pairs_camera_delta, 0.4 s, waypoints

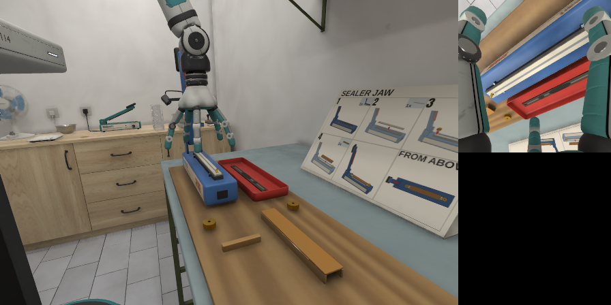R -79 -32 625, 4 97 23, 94 -12 32, 158, tips 0 -90 147, 86 -28 147, 53 72 147, -53 72 147, -85 -28 147. Camera 266, -4 -97 -25

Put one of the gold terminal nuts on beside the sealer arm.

position x=+2 y=+4 z=-14 rotation rx=+0.0 ry=-6.8 rz=-1.9 grip=-21 thumb thumb_x=+0 thumb_y=+16 thumb_z=+0 index index_x=-13 index_y=+4 index_z=+0 middle middle_x=-8 middle_y=-11 middle_z=+0 ring ring_x=+8 ring_y=-11 ring_z=+0 little little_x=+13 little_y=+4 little_z=+0
